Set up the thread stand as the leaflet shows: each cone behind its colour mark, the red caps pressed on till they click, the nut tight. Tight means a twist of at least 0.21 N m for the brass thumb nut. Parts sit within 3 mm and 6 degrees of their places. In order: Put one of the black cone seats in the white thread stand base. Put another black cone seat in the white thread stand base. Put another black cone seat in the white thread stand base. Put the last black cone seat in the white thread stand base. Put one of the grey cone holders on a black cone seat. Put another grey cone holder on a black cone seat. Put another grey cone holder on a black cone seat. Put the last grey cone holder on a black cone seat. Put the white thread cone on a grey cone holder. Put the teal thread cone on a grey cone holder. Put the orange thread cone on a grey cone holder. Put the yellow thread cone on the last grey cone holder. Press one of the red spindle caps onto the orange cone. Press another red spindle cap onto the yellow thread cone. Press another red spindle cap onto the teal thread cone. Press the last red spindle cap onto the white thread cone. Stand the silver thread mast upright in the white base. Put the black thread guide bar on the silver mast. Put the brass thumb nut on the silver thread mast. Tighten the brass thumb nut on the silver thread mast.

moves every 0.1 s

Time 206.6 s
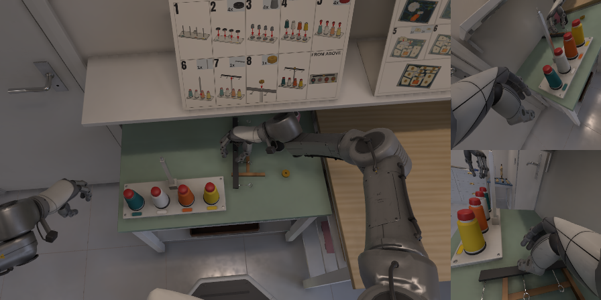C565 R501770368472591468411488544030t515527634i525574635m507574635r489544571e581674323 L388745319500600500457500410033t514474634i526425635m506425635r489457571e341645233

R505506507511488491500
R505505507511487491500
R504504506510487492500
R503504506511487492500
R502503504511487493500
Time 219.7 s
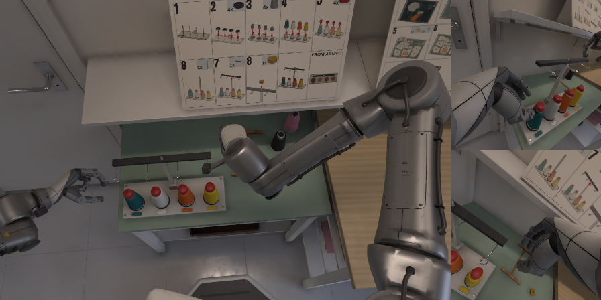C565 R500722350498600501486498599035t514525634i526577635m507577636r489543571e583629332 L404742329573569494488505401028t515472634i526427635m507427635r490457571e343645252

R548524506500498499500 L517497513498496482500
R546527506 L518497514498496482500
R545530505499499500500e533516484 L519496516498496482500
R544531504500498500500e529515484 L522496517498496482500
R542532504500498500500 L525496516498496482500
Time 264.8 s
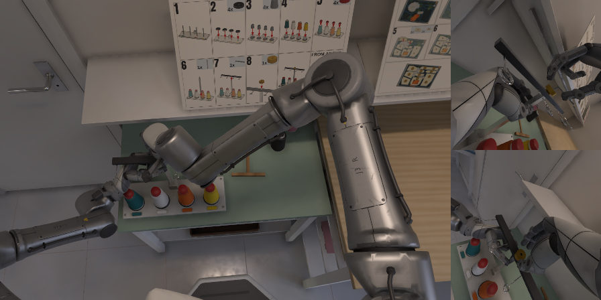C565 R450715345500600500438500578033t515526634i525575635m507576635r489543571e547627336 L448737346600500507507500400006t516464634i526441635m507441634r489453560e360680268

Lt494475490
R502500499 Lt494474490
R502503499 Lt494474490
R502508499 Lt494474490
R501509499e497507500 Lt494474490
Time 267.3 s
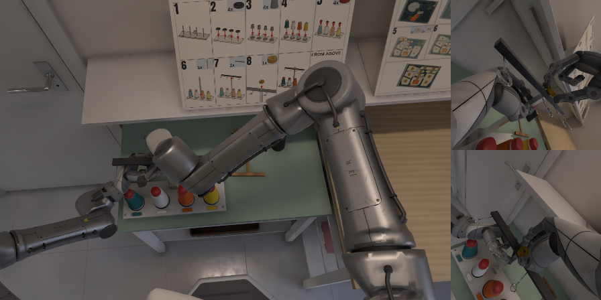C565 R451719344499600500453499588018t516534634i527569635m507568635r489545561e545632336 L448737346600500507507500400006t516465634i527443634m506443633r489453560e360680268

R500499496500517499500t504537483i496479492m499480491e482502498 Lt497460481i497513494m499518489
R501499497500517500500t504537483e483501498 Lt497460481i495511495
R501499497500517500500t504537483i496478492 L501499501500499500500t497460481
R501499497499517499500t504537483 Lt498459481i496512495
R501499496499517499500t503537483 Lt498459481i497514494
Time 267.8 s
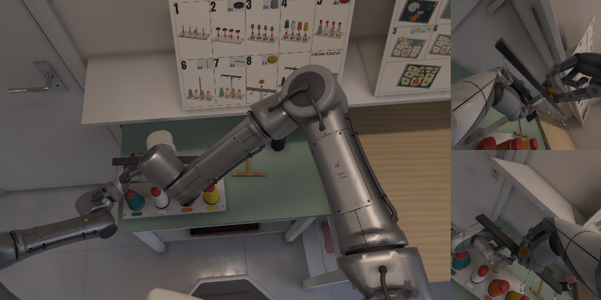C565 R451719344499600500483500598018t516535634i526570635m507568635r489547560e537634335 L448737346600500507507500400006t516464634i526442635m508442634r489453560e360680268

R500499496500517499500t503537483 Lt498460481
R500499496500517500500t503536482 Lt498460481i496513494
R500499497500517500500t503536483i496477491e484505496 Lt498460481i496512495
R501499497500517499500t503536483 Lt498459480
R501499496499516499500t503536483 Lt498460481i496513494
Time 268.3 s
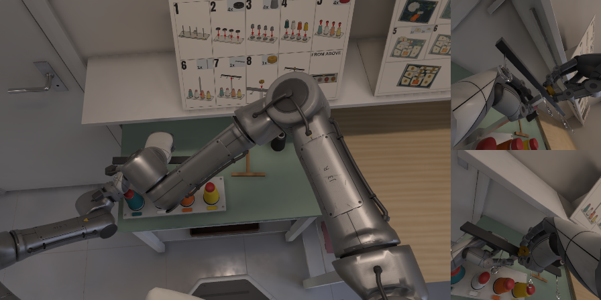C565 R451719344500600500513500599018t516535634i527570635m507568635r489547560e530637334 L448737346600500507507500400006t516464634i527443635m508442634r489453560e360680268

R501499496499511500500t503536483 Lt498460481
R501499497500505500500t503536483 Lt498460481
Rt503536483 Lt498460481
Rt503536483 Lt498460481i497514494
R500499496t503536483 Lt498460480i497514493
Rt503536483 Lt498460481
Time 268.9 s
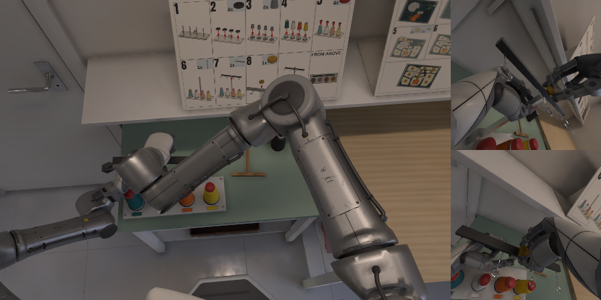C565 R451719344500600501519499598018t516535634i527570635m507569635r489547560e528638333 L448737346600500507507500400006t516464634i527443635m508443634r489453560e360680268

R501499497499502500500t503536483 Lt498460481i496512494
R501499497499508500500t503536483 Lt498460481
R501499497499515500500t503536483 Lt498460480
R500499496500518500500t503536483e485505495 Lt498460480i496513494
R500499496500519500500t503536483 Lt498460481
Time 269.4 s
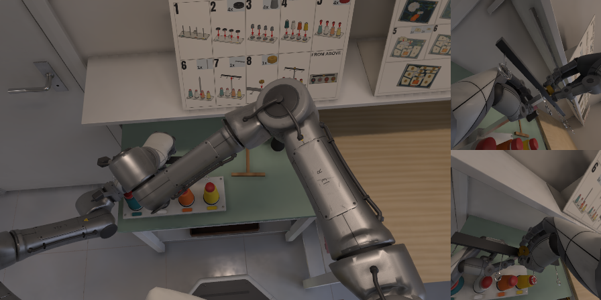C565 R451719344499600500535500594018t516535634i527570635m507569635r489547560e525639332 L448737346600500507507500400006t516464634i526442635m508442634r489453560e360680268

R501499496499514499500t503535483i495476490 Lt498461481i496514494
Rt503535483 Lt498460481
Rt503535483 Lt498460481
Rt503535484i492476490 Lt498460481i497515493
Rt503534484i492475490 Lt498460481
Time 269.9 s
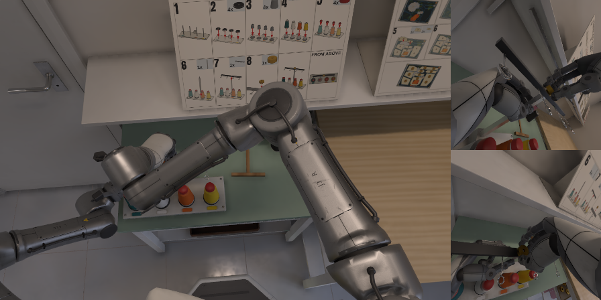C565 R451719344500600500545500589017t516536633i529570635m507568635r489547560e523641331 L448737346600500507507500400006t516464634i525442635m508442634r489453560e360680267

Rt503534484 Lt498460481
Rt503535484m499484492 Lt498460481i497514494
R500499500t503535484 Lt498460481
R500499504500501501500t502530487i495477491m500486493 Lt498460481i496513494
Rt501513496i498490497m500494498 Lt498460481m497519489
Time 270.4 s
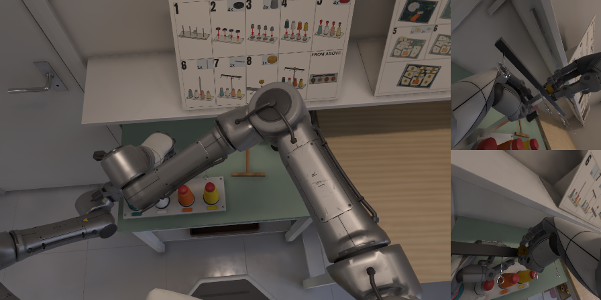C565 R450720344500600500546500589017t516535634i527570635m506565634r489547560e523641331 L448737346600500508508500400006t516463634i527442635m508442634r489453560e360680268

R501499501t500501500i500501500m500501500 Lt498461481
Rt500500499 Lt498462482i496516493m497520488
Rt500500499i500501500m500501500 Lt498462482
Ri500501500m500501500 Lt498462481i497517492
Rt500499500i500502500m500502500 Lt498462482
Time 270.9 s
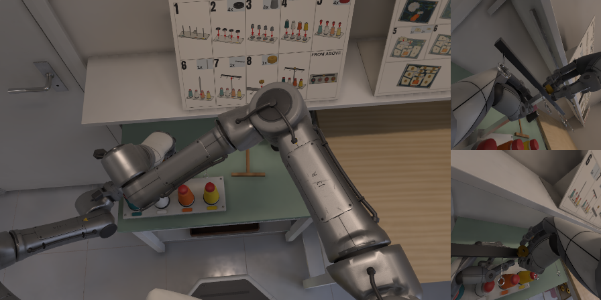C565 R450720345500600500546500589021t516532633i528573636m506568635r489547560e523641331 L448737346600500508508500400006t516463634i526441635m507441634r489453560e360680268

Rt499494500i499506500m500507500r500499502 Lt498462482i496516493
Rt499492501m501509501r500498505 Lt498462481i495514494
Ri499502500m501508501r500499506 Lt498462482
Rt500498501i499499500m500503501r500499506 Lt498462482i496516493
Ri499498500m500501500r500499505 Lt498462482i496515493
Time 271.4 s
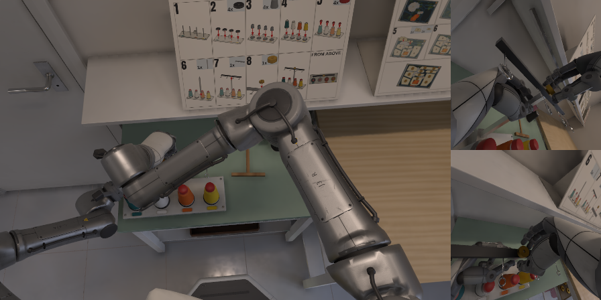C565 R450719345500600500547500589036t514525634i527578636m507577635r489545566e523641331 L448737346600500508508500400006t516463634i527441635m507441634r489453560e360680268

Rt500501500m500499500r500499504 Lt498462482i496516493
Lt498462481i497517492
Rm500499500 Lt498462482i496516493
Lt498462481i496515493
Lt498462482
Lt498462481
Lt498462482
Rr500500501 Lt498462482
Lt498462482
Lt498462481
Lt498462481
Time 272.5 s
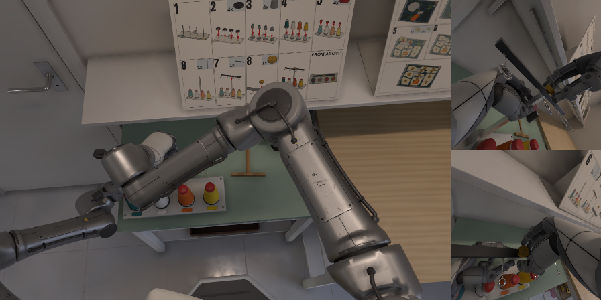C565 R450720345500600500547500589034t514526634i526576636m507576635r489544572e523641331 L448737346600500508508500400006t516463634i526441635m507441634r489453560e360680268

R501497500500492500500 Lt498462482
R500495501500472500500 Lt498462482
R500494501500456500500e531480510 Lt498462482
R502496500500450500500e538479510 Lt498462481
R503498499500449501500e541485509 Lt498462481
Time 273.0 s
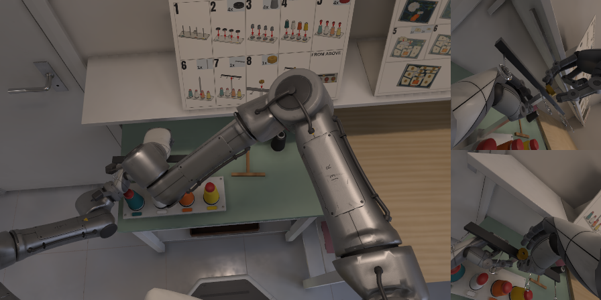C565 R450718346501600500493500600034t514526634i526576636m507576635r489544572e534634335 L448737346600500508508500400006t516463634i526441635m507441634r489453560e360680268

R502499499499449501500 Lt498462482
R502500499499457501500e534490505 Lt498462482
R502503499499476501500 Lt498462482
R502504499t500503500i500496500m500497500 Lt498462482
R501502499500499501500t501505500i500494500m500495500 Lt498462482
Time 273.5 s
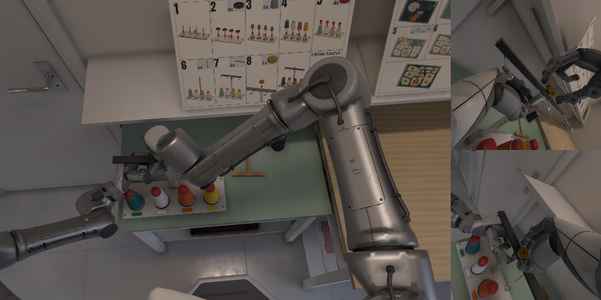C565 R450719346501600500438501578033t515526634i526575636m507575635r489544572e546630337 L448737346600500508508500400006t516463634i526441635m507441634r489453560e360680268

R501500499500500501500t501505500i500494500m500495500 Lt498462481
Rt501505500i500494500m500495500 Lt498462481
Rt501504500i500494500m500495500 Lt498462481
Rt500499500i500499500m500495500 Lt498462482
Rt501506499i499496499m500498499 Lt498462481
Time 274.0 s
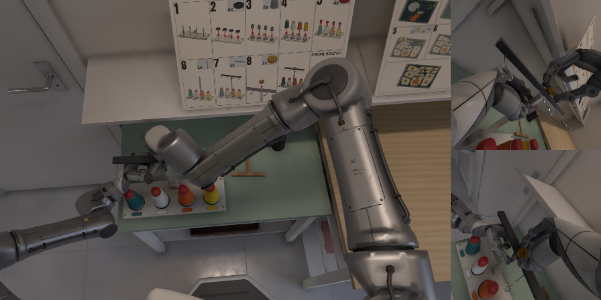C565 R450719346500600500438500578023t515530635i526569636m507568636r489544572e547630337 L448737346600500508508500400006t516463634i526441635m507441634r489453560e360680268

Rt502522493i498488496m499491496r500500497 Lt498462481
Rt504536485i497481493m499485492 Lt498462481
Rt504536485i497481493m499484492r500500497 Lt498462481
Rt504536484i496479492m499483492r500500497 Lt498462481
Rt504535485r500500497 Lt498462481
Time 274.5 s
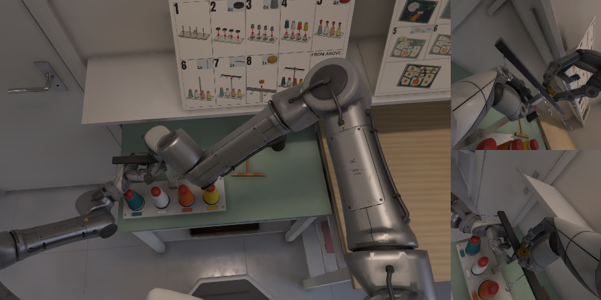C565 R450719346500600500438500578018t516533634i526568636m506567635r489544568e547630337 L448737346600500508508500400006t516463634i526441635m507441634r489453560e360680268

Rt504535485r500500497 Lt498462481
Rt504535485i497479492r500500497 Lt498462482
Rt504535485r500501497 Lt498462482
R502499498500503500500t503535485r500501497 Lt498462482
R502499494500509500500t503535484m501485493r500501497 Lt498462481
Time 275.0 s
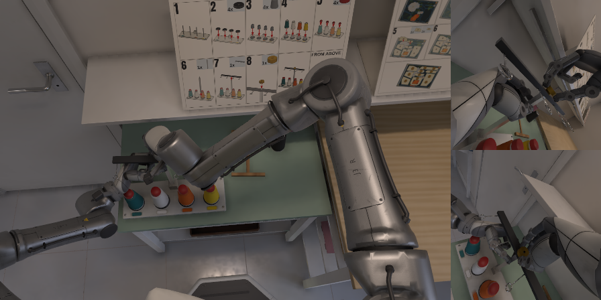C565 R451719345500600500441500581018t516533634i526568636m505567635r489545562e547631337 L448737346600500508508500400006t516463634i526441635m507441634r489453560e360680268

R502499492500514500500t504537483i496478491m501484492 Lt498462481
R501499493500516500500t504539481i496476490m500482491r500501498 Lt498462482
R501499495500516500500t504538482m499480491 Lt498461482
R501500496500517499500t503538482m499479490e483504498 Lt498461482
R501499496500517499500t503537482e481502498 Lt498461482
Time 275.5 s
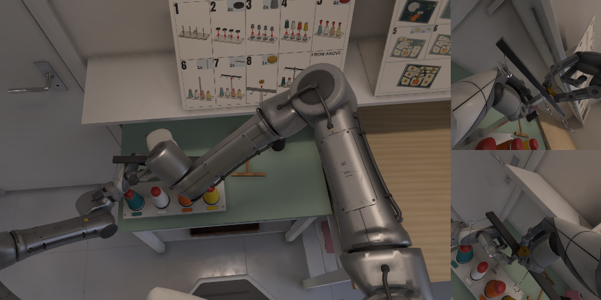C565 R451719344500600500467500594017t516535633i528568636m506569635r489546560e542634336 L449737346600500508508500400006t516464634i526442635m507442634r489453560e360680267

R500499496500517500500t503537482e484504497 Lt498461481e502499504
R501499496500518500500t503537483i494477491e484505497 Lt498461481
R502500497500518499500t503537483m500477489 Lt498461481
R502500497499517499500t503536483 Lt498461481
R502500497499517500500t503536483i496480492m500475488 Lt498460481
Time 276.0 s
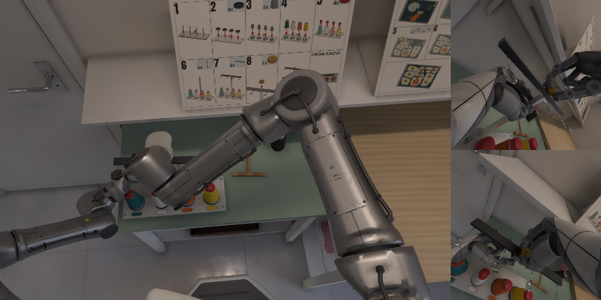C565 R450719344500600500497500600016t516536633i526565635m506571636r489546560e534636335 L449737346600500507507500400006t516464634i526442635m507442634r489453560e361680268

R503500498500518500500t503536483 Lt498460481
R503500498500518499500t502536483m499474487 Lt498460481
R503500497500515499500t502536483i496483492e486504496 Lt498460481
Rt502535483i496485493m499473487 Lt498459480i497513494
R504499498500503500500t502534484m502472487 Lt499459480
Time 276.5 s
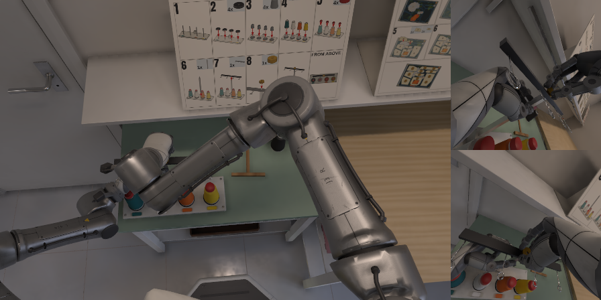C565 R450719344500600500519500598012t517538633i526562634m498570635r489546560e528639333 L449737346600500507507500400006t516465634i527443634m507443634r489453560e361680268

Rt501534484m505472486 L497500502t499459480i496512495
Rt501533484i496483493m506471485 Lt499459480i496511495
R503499498t501534484m500471486 Lt498459480
Rt501534484m500470485 Lt499459480i497513494
R504499498499504499500t500534484i497484493 Lt499459480i496512495
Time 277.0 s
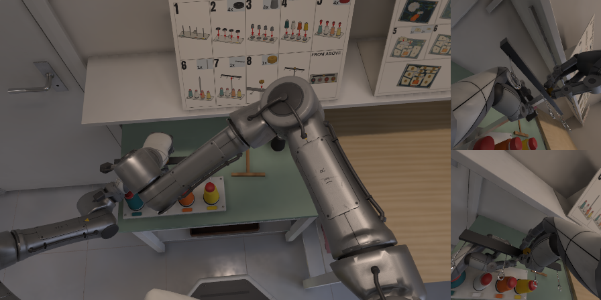C565 R450719344500600500520500598013t517538633i525562634m503572636r489546560e528639333 L449737346600500507507500400006t516465634i527443634m507443634r489453560e361680268

R504499498499511499500t500533484m504470484 Lt499459480i496511495
R504499498500517500500t500534484 Lt499459481
R503499498500519500500t499534484i496485494 Lt499459480i497513494
R503499497500517500500t499534484m499469484 Lt499459480
Rt499533484i497489495 Lt499458480i497512495m498518489
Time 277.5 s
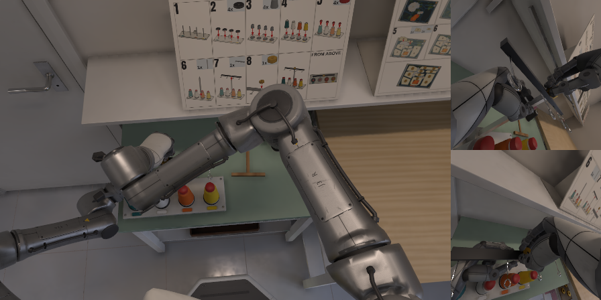C565 R450719344499600500545500589011t517539633i525559634m506573637r489546560e523642331 L449737346600500507507500400006t516465635i526444634m507443634r489453560e361680268

R505499496500503499500t499532484 Lt499459480i497511495
Rt504535482i497487493m500474488 Lt499459480
Rt504535482 Lt499459480m499517489
R505499497499501500500t504534483i497487494 Lt499459480i496510495
Rt504534483 Lt499458480
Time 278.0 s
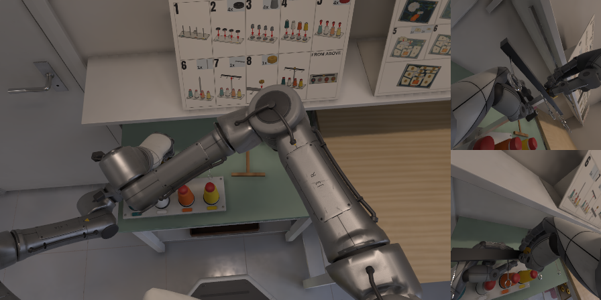C565 R450719344500600500546500589011t517540632i526559633m507574637r489546560e523643331 L449737346600500507507500400006t516465634i526443634m506443634r489453560e361680268

R505499498t504534483 Lt499458479
R504499502t504534483 Lt499458479i497512495
R504499504t502521491i497492497m499483494 Lt499458479
Rt500504499i500499500m500497500 Lt499458479
Rt500500499i500501500m500501500 Lt499459480
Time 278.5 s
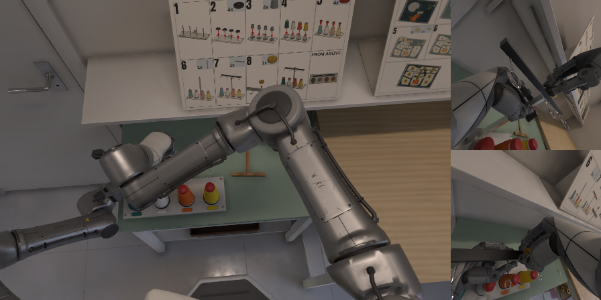C565 R450719345500600500546500589013t516537633i527559634m507575637r489546560e523643331 L449737346600500507507500400006t516465634i526443635m506443634r489453560e361680268

Rt500500499i500501500 Lt499459480
Rt500501499i500501499m500501499 Lt499459480
Rt500501500i500501500m500501500 Lt498459479
Rt500498500i500504500m500505500 Lt498459480
Rt499492500i500512500m500506499r500498505 Lt498459480
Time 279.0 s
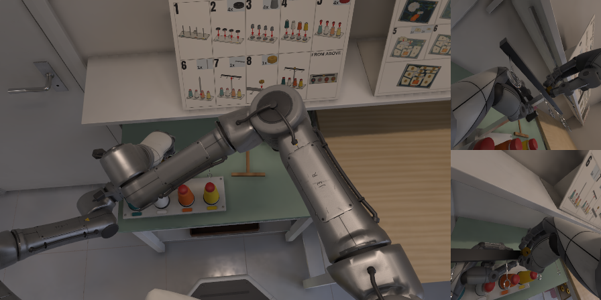C565 R450719345500600500546500589021t516534633i527564634m507579637r489546560e523643331 L449737346600500508508500400006t516464634i526442635m506443634r489453560e361680268

Rt498489501i500515501m500503499 Lt498459480
Rt498490501i499514501m500499499r500500507 Lt498459480i496513494
Rt499496501i498507501m500497500r500499506 Lt498459480
Rt500500501i498500500m500497499r500499505 Lt498459480
Rt500502500i499497500m500497499r500499503 Lt498460480i497515493
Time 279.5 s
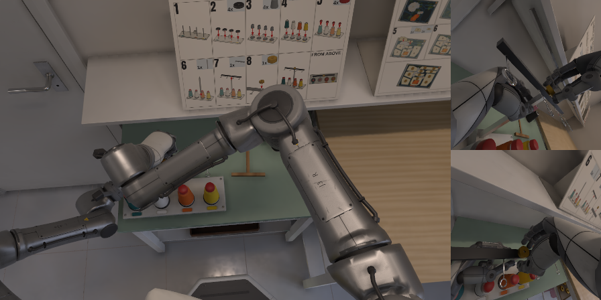C565 R450719345500600500546500589037t514525634i525578635m507578635r489543570e523643331 L448737346600500508508500400006t516464634i525442635m506442634r489453560e361680268

Rm500498500r500500502 Lt498460480
Lt498460480
R501498499 Lt497474490i498509496m500511494
R501495499e498495500 Lt499495499i499501499m500502499
R501491499 Lt500501500i499500500m500499500
R501488499 Li499499500
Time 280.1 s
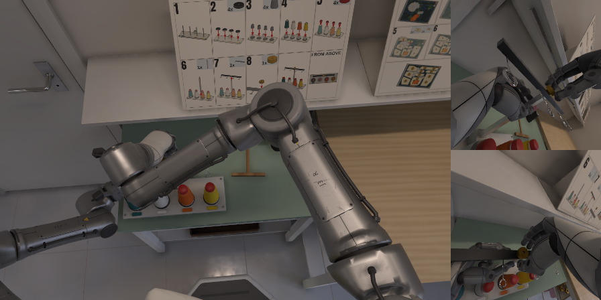C565 R450718345500600500546500589034t515526634i525576635m507576636r489543571e523641331 L448737346600500508508500400008t516465635i526441635m506441634r489453560e361680268

R501488499
R501490499 Lt500500499i500499500m500499500
R502492499 Lt500503500i500496500m499496500
Lt499506499i500491500m500490500r500502504
Lt499507500i500488500m501488500r500503507
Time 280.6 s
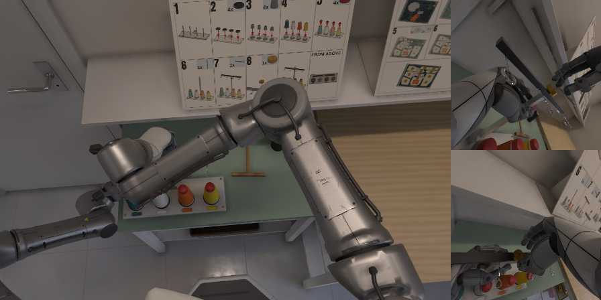C565 R451713345500600500546500589034t515526634i525576635m507576636r489543571e524638332 L448737346600500508508500400014t516468634i525438635m505438634r489453560e361680268

Lt499504500m501491501r500503507
Lr500501506
Lr500500504
Lt500499500
hold
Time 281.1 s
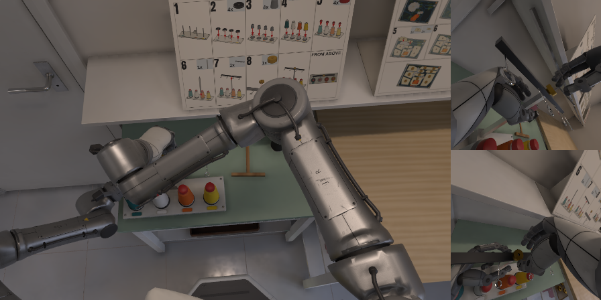C565 R451713345500600500546500589034t515526634i525576635m507576636r489543571e524638332 L448737346600500508508500400029t515472634i525427635m506427635r489456571e361680268

Lr500500501
L502499499
hold
R501499499 Lm501499500
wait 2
R510498498t499496500i500503500m500503500 L491498498
R521497497t499493500i500507500m500507500 L480498497t500502500i500497500m500498500
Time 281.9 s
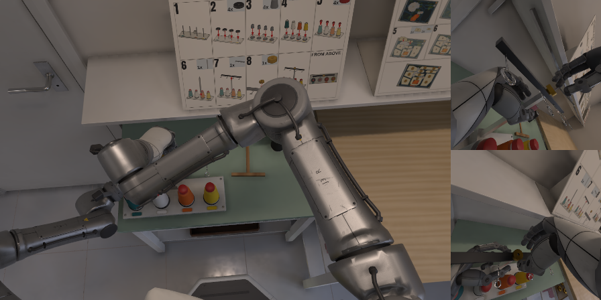C565 R452713345500600500546500589035t514525634i525577635m507577636r489543571e525638332 L447737346600500508508500400030t515472634i525427635m507426635r489457571e360679268

R536499497t498490500i500510500m500510500e531496509 L468499495t499505500i500494500m500495500
R547502496t498489500i500511500m500510500e538498509 L458499494t499509500i500491500m500492500
R552504496t498489500i500511500m500510500e544500508 L452499491t498510500i500490500m500490500
R555505496t498490500i500510500m500510500e547499506 L450499487500501500500t498511500i500489500m500489500
R556508496500500500500e549499504 L450500484t498511500i500489500m500489500
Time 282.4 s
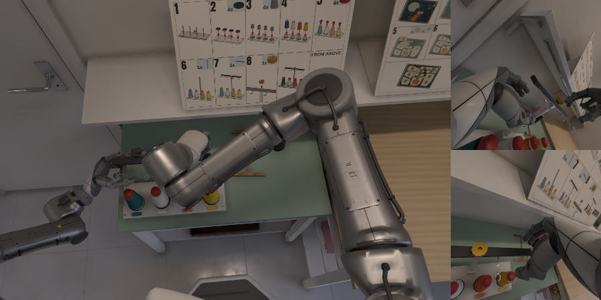C565 R476715343499600500546500589067t512509634i525593635m507593636r489543571e547637336 L424737342600501508508500400053t513484634i526414635m507414636r489457571e354672263

R555508496 L450498484t498511500i500490501m500490500
R554511496 L450499482t499507500e495492492
R553513496 L451498483i500497500
R552517496 L454498484
R548519496e541508491 L458498484
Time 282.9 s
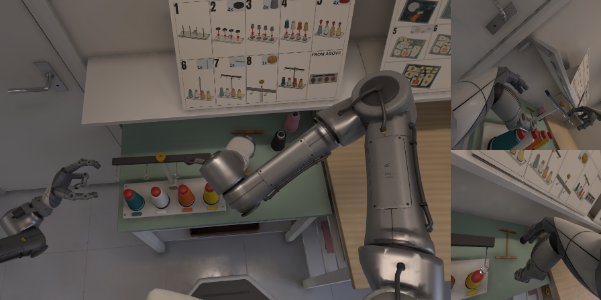C565 R502720342499600500546500589074t511506634i525596635m507596636r489543571e574639334 L399737335600501507507500400073t511494634i526404636m507404636r489457571e350667258

R537516497e529506492 L467498488
R524513498e516503495 L478501492
R512507499e507504497 L490502496
L498501498
hold
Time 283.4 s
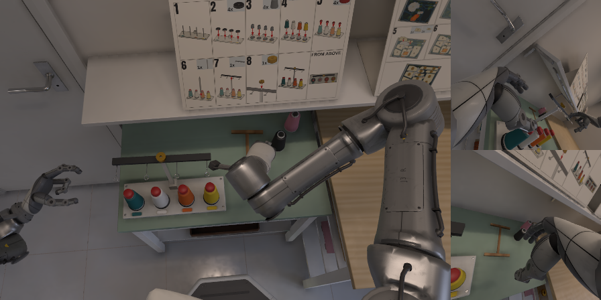C565 R516727341500600500546500589074t511506634i525596635m507596636r489543571e584641332 L385737331600500507507500400074t511494634i526404635m507404636r489457571e350667256

hold
hold
hold
hold
hold
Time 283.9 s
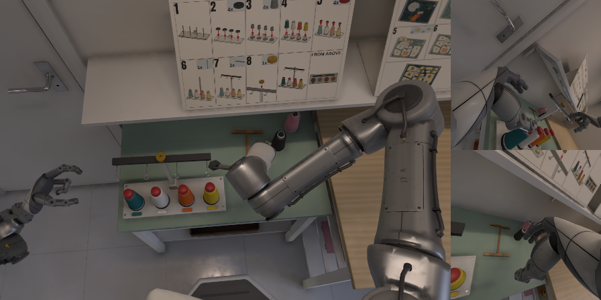C565 R516727341500600500546500589074t511506634i525596635m507596636r489543571e583641332 L385737330600500507507500400074t511494634i526404635m507404636r489457571e350667256

hold
hold
hold
hold
hold
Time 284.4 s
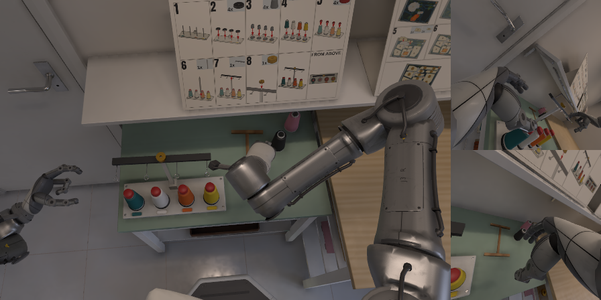C565 R516727341500600500546500589074t511506634i525596635m507596636r489543571e583641332 L385737331600500507507500400074t511494634i526404635m507404636r489457571e350667256

done
